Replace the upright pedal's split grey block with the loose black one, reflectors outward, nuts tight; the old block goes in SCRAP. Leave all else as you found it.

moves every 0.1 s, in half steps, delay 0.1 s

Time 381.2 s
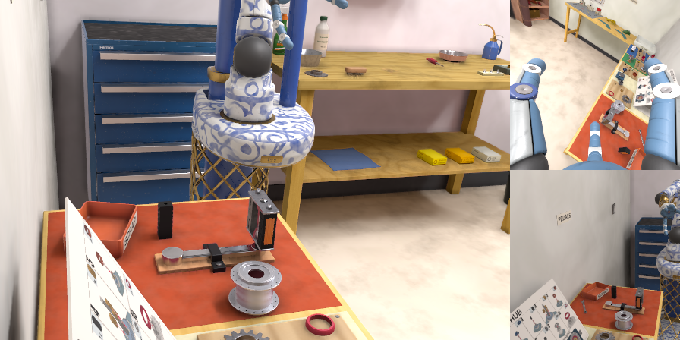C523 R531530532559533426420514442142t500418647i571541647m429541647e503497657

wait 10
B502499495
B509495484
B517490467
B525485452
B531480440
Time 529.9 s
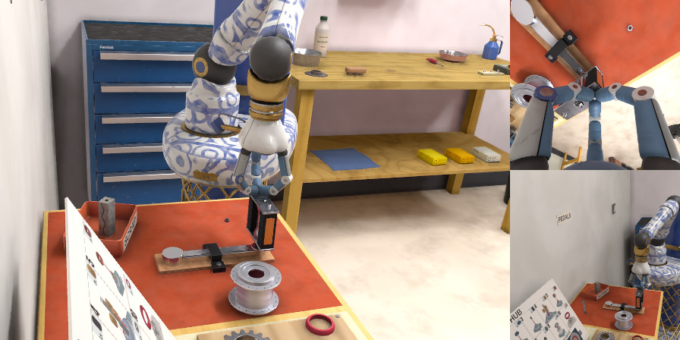C523 R510610482500600500579500561004t500490633i508505633m491505633e521514555

R500500500500612500500m507496495
R499500498500614500500t500506496i493495494m508496494
R499500498499616498500i492494494
R499500498499614498500t500507495i491494493m509495493
R500500500502614499500i490494492
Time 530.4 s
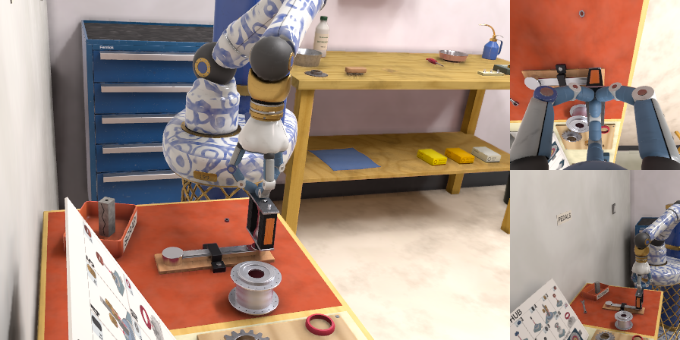C523 R510610482500600500594500466004t500490633i509505633m491505633e529520556

R500500500502614499500t500508495i489493492m510494492
R498500501500614500500t500509494i489493491m511493491
R498500501500614500500
R500502500500614500500t500509493i487492489m512492490
R500502500499614498500
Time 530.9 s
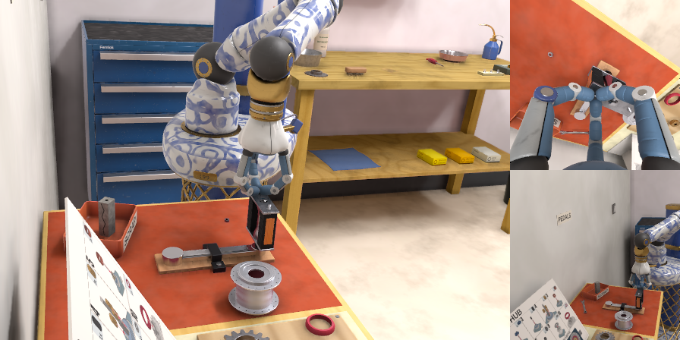C523 R510610481500600501519501402005t500490633i509505633m492506633e537528556

R500502500500616500500t500511492i485492488m513490488
R498502501500614500500
R498500501500614500500t500512491i484491486m514490486
R498500501500616500500
R499500503500616500500t500513490i483491485m515489485
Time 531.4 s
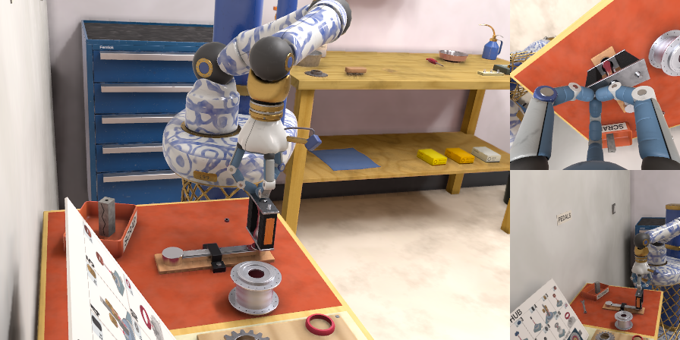C523 R510610481500600500424500435005t500490633i509505633m491506633e543536555

R501500502500614500500e519536497
R500502500500614500500i481492484m515487485
R500502500500614500500
R498502501500614500500e506514498
R498500501500616500500i480495484m513485486e503506501
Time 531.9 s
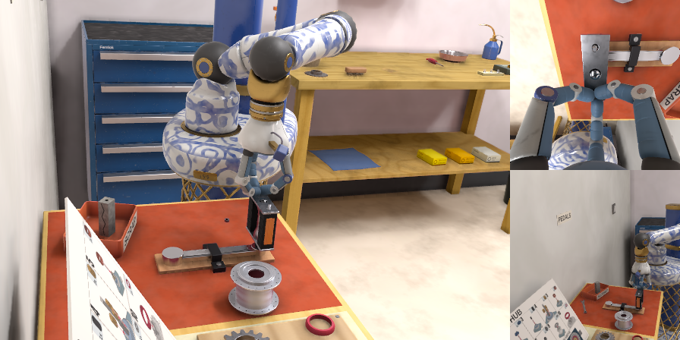C523 R510610481500600500405500533004t500491632i511502633m493508632e547544554

R498500501499614498500
R500500500500612500500t500509493i484496488m510488489e499498503
R500500500500596500500t500503498i494499497m504496497
R500500500500562500500t500499500i501500500m500501500
R500500500500494500500i501501500m499501500
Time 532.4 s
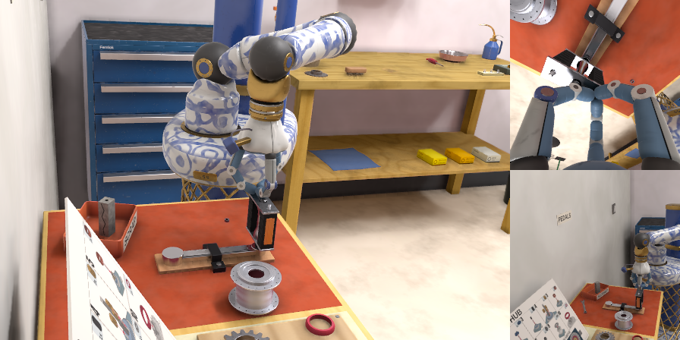C523 R510610481500600500470500595005t500490633i511502633m493508633e547545554

R498502501500426500500t500498500i502502500m498501500
R498500501500392500500t500497500i503502500m497502500
R498498501500384500500t500495500i504503500m495502500
R500500500500386500500t500495500i502503500m496500500
R500500500498384501500t500497500i501503500m497499500
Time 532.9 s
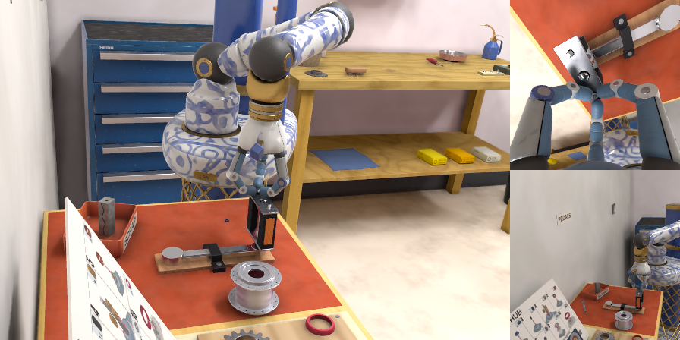C523 R510610481501600500415500552013t500486632i514504633m489510632e545540554

R500500500498384501500i500503500
R500498500500386500500m499499500
R500498500501386502500e482474502
R500498500501386502500
R500500500500386500500i499500500
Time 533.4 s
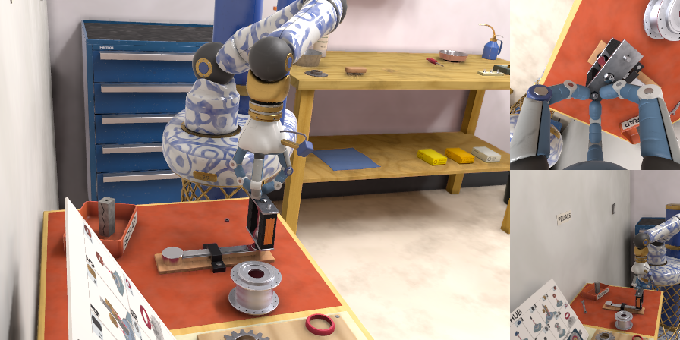C523 R510610481500600500413500451016t500484632i514508633m487508633e540531555

R498500501500388500500
R498500501500386500500
R500500500500386500500
R500500500500384500500
R500498500500384500500
